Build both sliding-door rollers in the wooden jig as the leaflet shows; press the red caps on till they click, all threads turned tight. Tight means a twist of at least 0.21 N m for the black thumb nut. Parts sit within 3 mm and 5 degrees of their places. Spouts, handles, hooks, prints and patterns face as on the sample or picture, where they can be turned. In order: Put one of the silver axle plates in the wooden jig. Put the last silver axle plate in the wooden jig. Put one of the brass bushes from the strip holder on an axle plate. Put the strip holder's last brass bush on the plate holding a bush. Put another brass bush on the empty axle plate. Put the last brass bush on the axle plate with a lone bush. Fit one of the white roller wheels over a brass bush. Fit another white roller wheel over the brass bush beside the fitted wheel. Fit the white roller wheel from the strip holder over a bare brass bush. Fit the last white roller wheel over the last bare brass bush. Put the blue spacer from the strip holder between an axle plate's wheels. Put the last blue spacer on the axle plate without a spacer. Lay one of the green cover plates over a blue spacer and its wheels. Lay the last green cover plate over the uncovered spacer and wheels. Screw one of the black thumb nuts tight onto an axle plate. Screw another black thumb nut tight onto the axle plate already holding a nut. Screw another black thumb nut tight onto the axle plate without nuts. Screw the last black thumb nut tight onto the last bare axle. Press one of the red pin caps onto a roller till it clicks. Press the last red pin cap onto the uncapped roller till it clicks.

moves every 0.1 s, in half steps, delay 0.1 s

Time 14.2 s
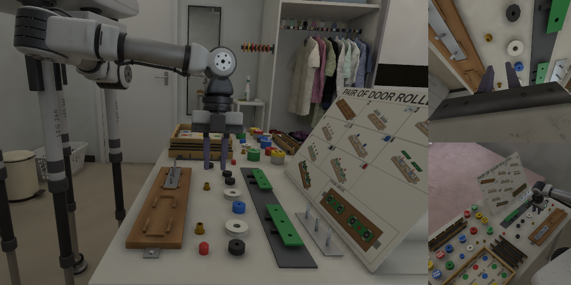C515 R505551385501599483600500503026e412484388

R592504439490498499500
R592504439490498499500
R590506437490500499500
R590506437490500499500
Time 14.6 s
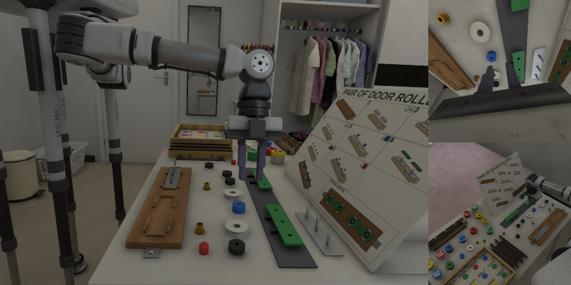C515 R524551373501597477600500504026e431486390

R590508437490498499500
R587510440490498499500
R580514444490498499500
R565516454490500499500
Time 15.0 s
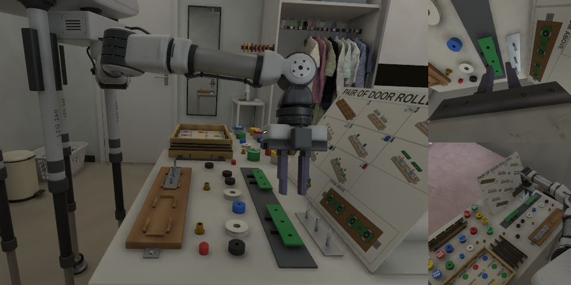C515 R542553361502596472600500504026e450490396

R547518467490500499500
R525516480
R510512490
R503508497
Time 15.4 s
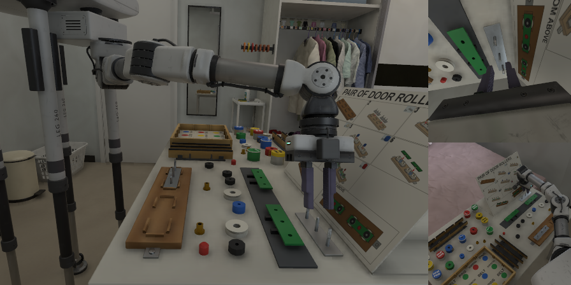C515 R551556355502594467600500504026e463494403

hold
hold
hold
hold
R500500497507528487500
